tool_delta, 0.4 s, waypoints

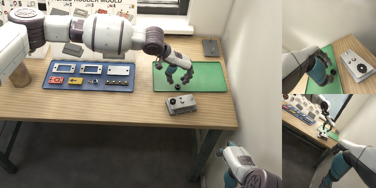R 253 740 264, 0 100 0, 10 0 100, 119, tips 21 -14 152, 30 130 154, 6 130 155. L 169 856 733, 0 100 -1, -98 0 -18, 34, tips 21 -30 153, 34 -85 155, 9 -85 155. Base. Camera 916, 1 79 61, 100 -1 0

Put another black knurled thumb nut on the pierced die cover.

R500500500t500500500i500500500m500500500 L501498523499498499500t500499500i500501500m500500500 B500500500
